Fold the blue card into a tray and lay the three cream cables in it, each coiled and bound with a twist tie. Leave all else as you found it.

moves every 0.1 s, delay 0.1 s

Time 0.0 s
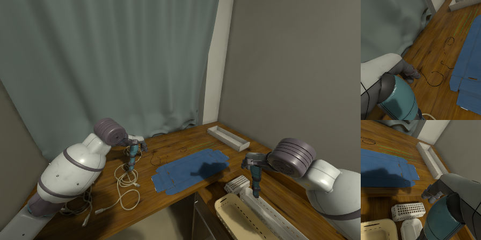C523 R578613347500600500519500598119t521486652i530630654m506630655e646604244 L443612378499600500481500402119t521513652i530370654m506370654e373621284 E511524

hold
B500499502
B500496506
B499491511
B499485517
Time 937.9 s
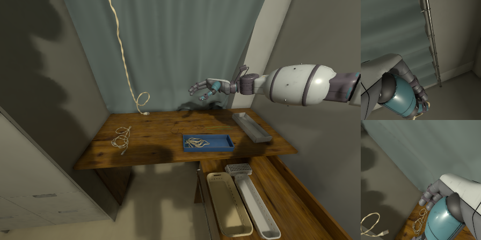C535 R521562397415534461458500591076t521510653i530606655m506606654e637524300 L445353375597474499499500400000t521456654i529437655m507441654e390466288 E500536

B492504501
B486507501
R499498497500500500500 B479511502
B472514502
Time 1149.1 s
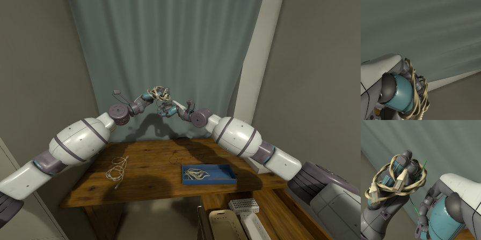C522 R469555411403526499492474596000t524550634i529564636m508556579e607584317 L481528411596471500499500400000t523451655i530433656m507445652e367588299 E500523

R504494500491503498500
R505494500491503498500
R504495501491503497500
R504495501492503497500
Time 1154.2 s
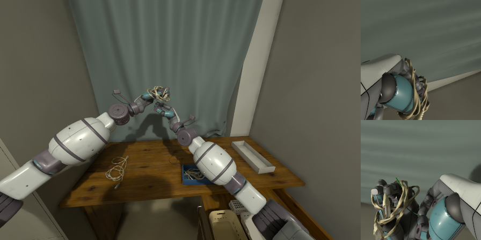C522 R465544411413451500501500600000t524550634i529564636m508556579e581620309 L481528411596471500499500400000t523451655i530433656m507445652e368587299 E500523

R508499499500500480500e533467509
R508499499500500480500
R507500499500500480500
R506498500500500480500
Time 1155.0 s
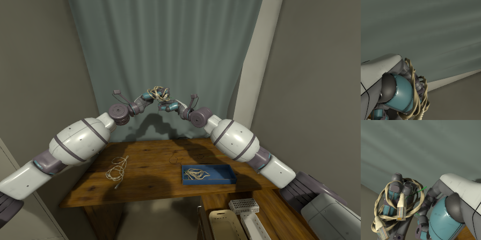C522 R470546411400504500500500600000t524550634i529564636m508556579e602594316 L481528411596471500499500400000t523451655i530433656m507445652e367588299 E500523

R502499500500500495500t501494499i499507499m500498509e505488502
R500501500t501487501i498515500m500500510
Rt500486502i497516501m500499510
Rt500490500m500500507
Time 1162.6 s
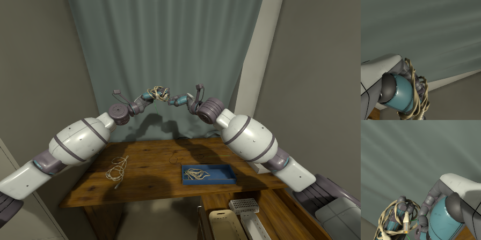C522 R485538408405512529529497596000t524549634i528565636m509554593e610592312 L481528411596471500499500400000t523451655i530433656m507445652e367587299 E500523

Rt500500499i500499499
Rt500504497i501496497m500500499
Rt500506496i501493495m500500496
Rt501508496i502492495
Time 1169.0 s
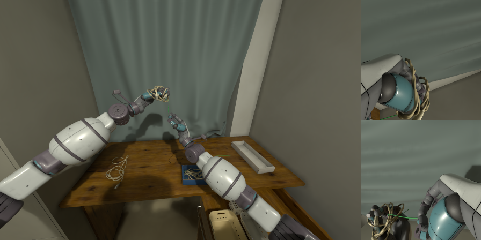C522 R482560410427432500501500600000t525550633i529565635m509556579e590627300 L480528411596471500499500400000t523451655i530433656m507445652e367588299 E500523

R480501502
R481500502500500502500
R482497503500500502500
R482496503500500502500
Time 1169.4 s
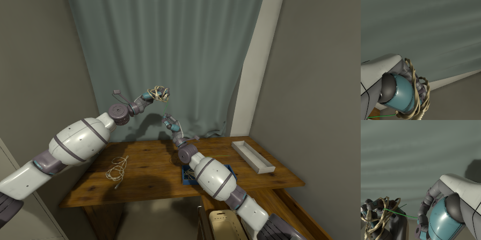C522 R475561411429430500500500600000t525550633i529565635m509556579e581629302 L480528411596471500500500400000t523451655i530433656m507445652e368588299 E500523

R482495503500500502500
R483495503499500502500
R484493502499500502500
R486492502
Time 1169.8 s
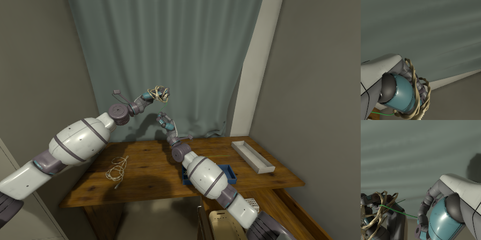C522 R467559412431427500500500600000t525550633i529565635m509556579e573629304 L480528411596471500499500400000t523451655i530433656m507445652e367588299 E500523

R487492502500500501500
R489492502
R489492502500500501500
R493494501
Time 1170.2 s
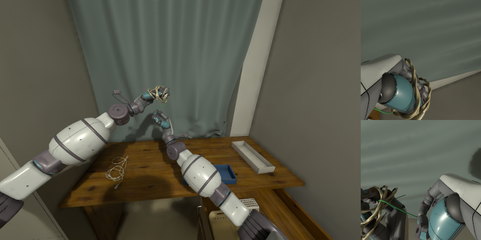C522 R461555413433426500500500600000t525550633i529565635m509556579e566629306 L480528411596471500499500400000t523451655i530433656m507445652e367588299 E500523

hold
hold
hold
hold
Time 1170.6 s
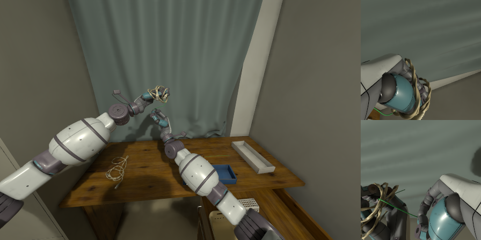C522 R459554414433426500500500600000t525550633i529565635m509556579e564629306 L480528411596471500499500400000t523451655i530433656m507445652e368588299 E500523

hold
hold
R505503499500500499500
R510506498500500498500
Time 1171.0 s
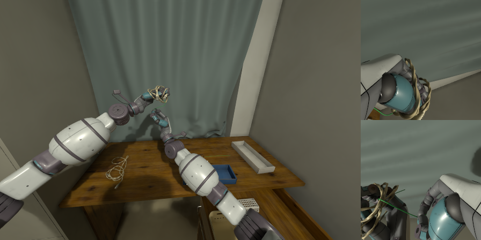C522 R459554414433426500500500600000t525550633i529565635m509556579e564629306 L480528411596471500499500400000t523451655i530433656m507445652e367588299 E500523

R513507498500500498500
R513506498500500498500
R512507498500500498500
R511507498500500497500
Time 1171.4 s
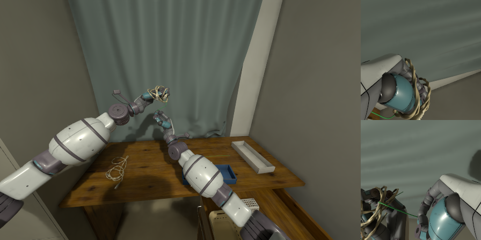C522 R464556413431428500500500600000t525550633i529565635m509556579e570629305 L480528411596471500499500400000t523451655i530433656m507445652e367588299 E500523

R507504498t500502498i500497497m500500503
R503501499t500493500i499507499m500499508
Rt500487501i498514500m500500510
Rt500487501i497515501
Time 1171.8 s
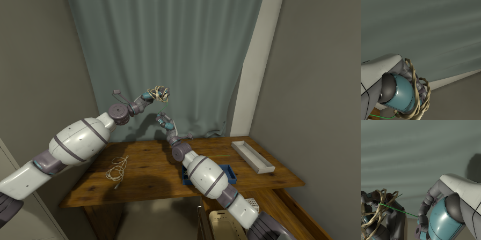C522 R467558412429429500500500600000t524549632i529566635m509555582e574629304 L480528411596471500499500400000t523451655i530433656m507445652e367588299 E500523

Rm500500507
hold
Rt500499500i500501500
Ri500499500
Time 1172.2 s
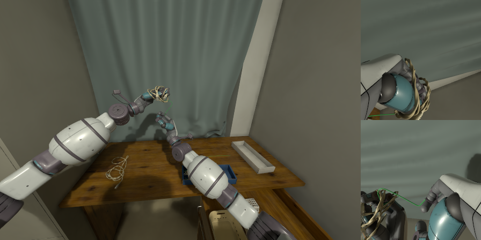C522 R467559412429429500500500600011t524537633i526580636m509555592e574629304 L480528411596471500499500400000t523451655i530433656m507445652e367588299 E500523

hold
hold
hold
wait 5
R507505500
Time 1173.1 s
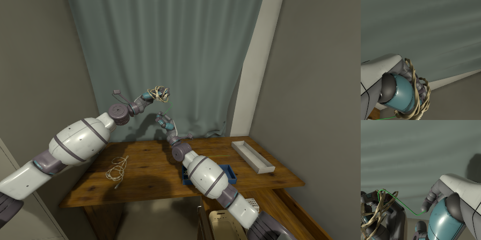C522 R467559412429429500500500600010t524536633i526579636m509555593e574629304 L480528411596471500499500400000t523451655i530433656m507445652e367588299 E500523

R513509499
R517510498
R517507498499499500500
R517503498498497500500
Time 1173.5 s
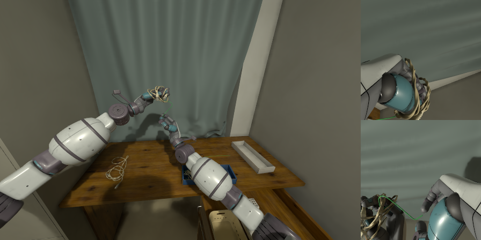C522 R472562412429429501500501600010t524536633i526579636m509555593e578629302 L480528411596471500499500400000t523451655i530433656m507445652e367588299 E500523

R517498497497496500500
R518492497496495501500
R517489497495495500500t500501500i500498500
R513486497495495500500i500498499
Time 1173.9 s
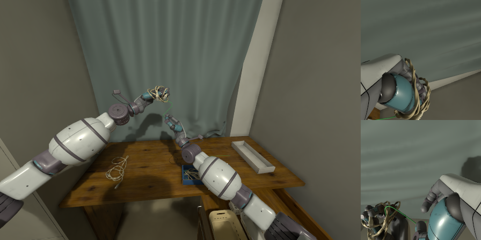C522 R479560411430429500494506600010t524536633i526579636m509555593e588626302 L480528411596471500499500400000t523451655i530433656m507445652e367588299 E500523

R509487498496496500500t500503499i501496499m500500498
R504488499497497500500t500502500i500499500m499500500
R499488500t500502499i500498499m500500499
R496488500t500501500i500501500m500500501
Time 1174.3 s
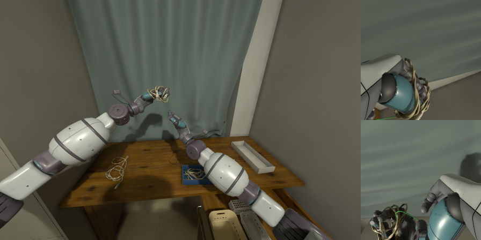C522 R482555410430429501489511599007t524538633i526577635m508554592e594622302 L480528411596471500499500400000t523451655i530433656m507445652e367588299 E500523

R494489500
R496492500t500500501
hold
hold
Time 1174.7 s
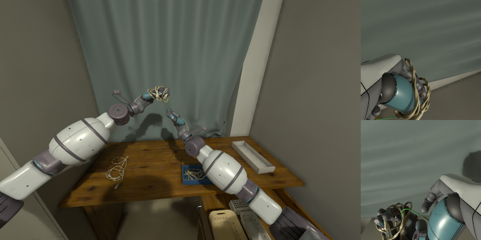C522 R481551410430429500489511599006t525539633i527577635m509554593e592622303 L480528411596471500499500400000t523451655i530433656m507445652e368588299 E500523

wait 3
Rt500504500i500497501
Rt499505500i500496501
Ri500495500
Rt500504500i501495500
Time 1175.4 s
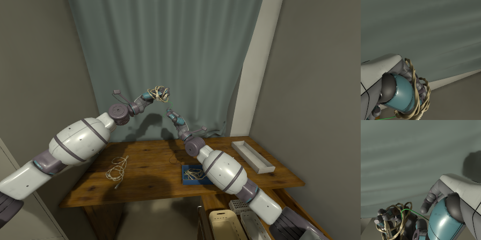C522 R481551410430429500489511599003t524542634i527575636m509554593e592622303 L480528411596471500499500400000t523451655i530433656m507445652e367588299 E500523

Ri501495500
Rt500503500i500495500
Rt500503500i500495500
Rt500504500i500496500
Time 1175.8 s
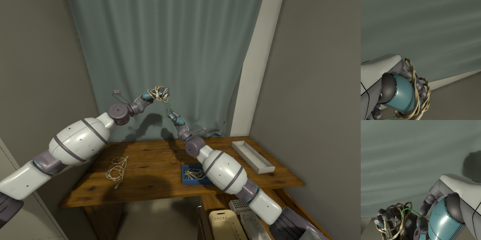C522 R481551410430429500489511599000t524546634i527569636m509554593e592622303 L480528411596471500499500400000t523451655i530433656m507445652e367588299 E500523

Rt500504499i501496499
Rt500505499i501495498
Rt500505499
hold
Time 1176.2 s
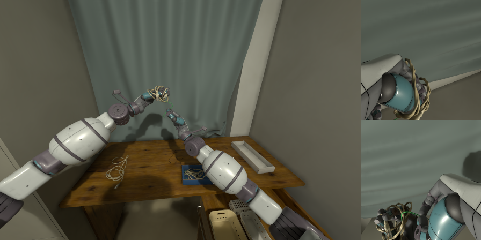C522 R481551410430429500489511599000t524549634i528565636m509554593e592622303 L480528411596471500499500400000t523451655i530433656m507445652e367588299 E500523

Rt500505500
Rt500505499
R501500499499499500500t500501499i500499499 L500500500500502500500
R503499497497497501500t501504497i501495497m500500499 L500500500500507500500
